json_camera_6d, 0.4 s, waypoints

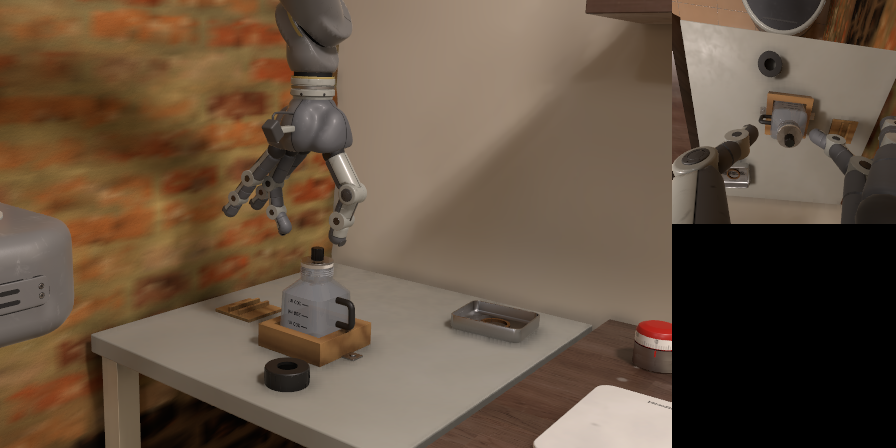R -36 0 1057, -3 98 22, -82 -15 55, 69, tips 0 -47 176, 30 122 159, 0 45 178, -30 123 158. Base. Camera 420, 3 -98 -21
{"arm": {"position": [-0.036, 0.000, 1.057], "rotation": [-0.570, 0.166, -0.805, -0.821, -0.147, 0.551], "gripper": 0.069, "thumb": [0.000, -0.047, 0.176], "index": [0.030, 0.122, 0.159], "middle": [0.000, 0.045, 0.178], "ring": [-0.030, 0.123, 0.158]}, "base": [0.000, 0.000, 0.000]}

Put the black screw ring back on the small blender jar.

{"arm": {"position": [-0.056, 0.034, 0.978], "rotation": [-0.432, 0.177, -0.884, -0.901, -0.117, 0.417], "gripper": 0.070, "thumb": [0.000, -0.048, 0.176], "index": [0.030, 0.124, 0.157], "middle": [0.000, 0.046, 0.178], "ring": [-0.030, 0.126, 0.156]}, "base": [0.000, 0.000, -0.001]}
